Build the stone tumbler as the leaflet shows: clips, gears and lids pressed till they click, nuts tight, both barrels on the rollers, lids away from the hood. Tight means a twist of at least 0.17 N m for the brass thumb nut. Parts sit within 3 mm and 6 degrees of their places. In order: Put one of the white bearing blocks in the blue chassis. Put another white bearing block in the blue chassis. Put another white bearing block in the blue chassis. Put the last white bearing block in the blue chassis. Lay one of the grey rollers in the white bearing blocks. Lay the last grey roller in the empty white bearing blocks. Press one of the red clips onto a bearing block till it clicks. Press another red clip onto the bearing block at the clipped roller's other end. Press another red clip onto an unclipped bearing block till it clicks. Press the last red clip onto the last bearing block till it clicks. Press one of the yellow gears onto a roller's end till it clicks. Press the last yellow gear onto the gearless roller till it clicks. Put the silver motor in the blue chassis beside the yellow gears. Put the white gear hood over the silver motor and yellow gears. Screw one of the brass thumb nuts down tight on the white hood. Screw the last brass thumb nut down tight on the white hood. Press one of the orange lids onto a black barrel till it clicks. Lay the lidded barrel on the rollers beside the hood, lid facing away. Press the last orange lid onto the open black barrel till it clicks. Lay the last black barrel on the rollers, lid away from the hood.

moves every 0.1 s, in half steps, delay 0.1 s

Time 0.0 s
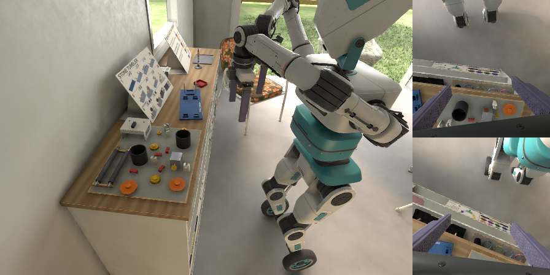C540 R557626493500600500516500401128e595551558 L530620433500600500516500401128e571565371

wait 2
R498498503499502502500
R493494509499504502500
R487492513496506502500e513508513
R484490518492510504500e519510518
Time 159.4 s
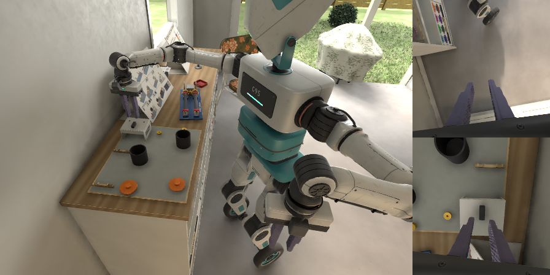C540 R415660473501600502402501518031e468601524 L548647318500600500599500483032e620602318

R498516499498490503500
hold
R500500500500500500500
hold
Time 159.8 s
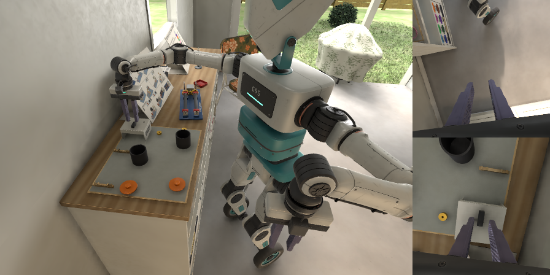C540 R414663473500600500401500511031e468602525 L548647318500600500599500483032e620602318

hold
R502514501
R503528500
R502534501
R502528501
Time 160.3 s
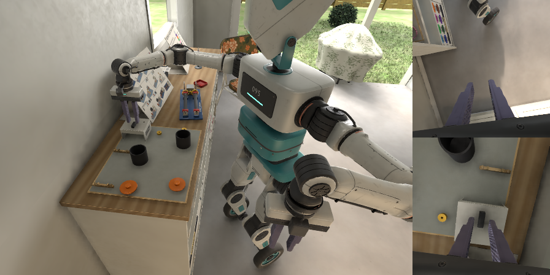C540 R415667473500600500401500511031e468604525 L548647318500600500599500483032e620602318

R502518501
hold
hold
R500498500500500500469
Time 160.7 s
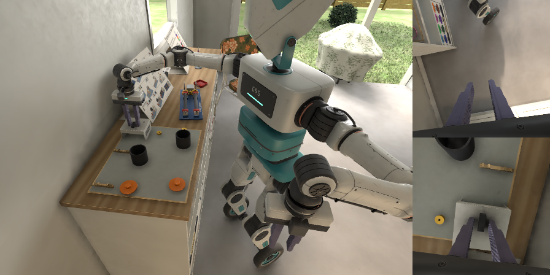C540 R415670473500600500401500511031e468605526 L548647318500600500599500483032e620602318

hold
hold
hold
hold
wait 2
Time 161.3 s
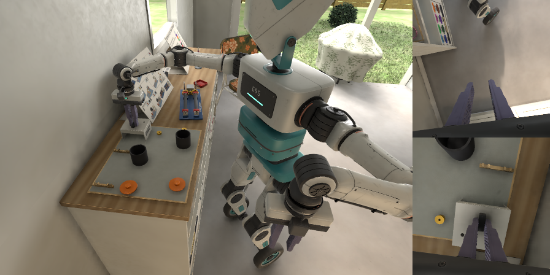C540 R415670473500600500401500512013e468605525 L548647318500600500599500483032e620602318

hold
R504484501
R510466503e503480510 Le498500499
R529452512
R550448521501498498500
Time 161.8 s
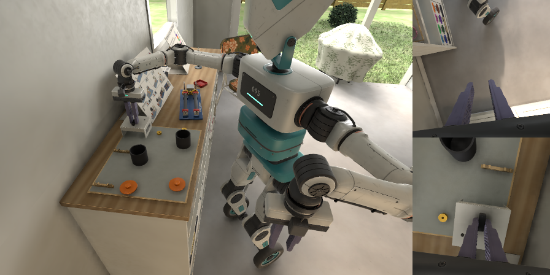C540 R418664474500600500401500511013e470602529 L548647318500600500599500483032e620602318

R568450530500496497500
R577454537500496497500
R581456545500496497500
R578458553501496498500
